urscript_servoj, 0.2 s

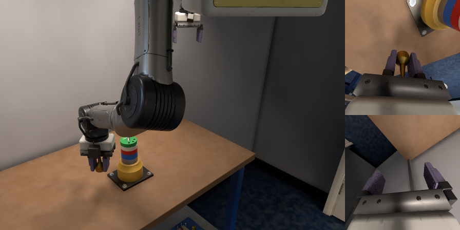R joints 81 14 -100 98 -101 80 -94, 459 19 438, 0 0 -100, 0 100 0, 94. L joints -40 4 23 105 19 -69 142, 90 398 122, 0 1 -100, -26 -96 -1, 29. Torso joints 732. Base. Camera -655 354 647, 87 -22 -43, -24 -97 2
servoj([1.4090, 0.2507, -1.7398, 1.7150, -1.7584, 1.3887, -1.6472]) # right
rq_move(0) # right
servoj([-0.6998, 0.0731, 0.4061, 1.8353, 0.3285, -1.2074, 2.4817]) # left
rq_move(177) # left
set_torso([0.732])
set_base([0.000, 0.000, 0.0000])

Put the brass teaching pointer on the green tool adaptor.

servoj([1.4103, 0.2510, -1.7393, 1.7157, -1.7579, 1.3896, -1.6468]) # right
servoj([-0.6959, 0.0246, 0.3938, 2.0146, 0.2753, -1.3700, 2.5693]) # left
rq_move(206) # left
set_base([0.000, 0.000, -0.0003])
